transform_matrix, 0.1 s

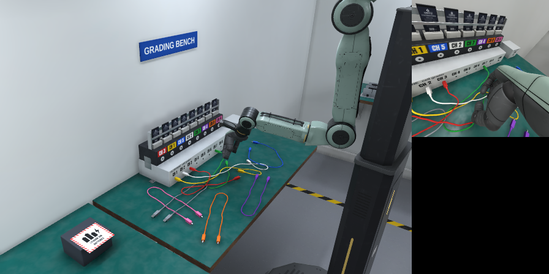R 482 96 116, 13 32 -94, 64 -75 -17, 11, tips 22 35 129, 23 78 131, 8 52 90, -13 49 80. Base. Camera -301 1133 860, 58 -68 -45, -75 -66 2
matrix: 0.757 0.641 0.128 0.482 0.581 -0.750 0.316 0.096 0.299 -0.165 -0.940 0.116; gripper: 0.011; thumb: 0.022 0.035 0.129; index: 0.023 0.078 0.131; middle: 0.008 0.052 0.090; ring: -0.013 0.049 0.080
base: 0.000 0.000 0.000

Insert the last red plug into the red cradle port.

matrix: 0.623 0.782 0.026 0.479 0.723 -0.588 0.364 0.096 0.300 -0.208 -0.931 0.112; index: 0.024 0.078 0.130; ring: -0.013 0.048 0.079
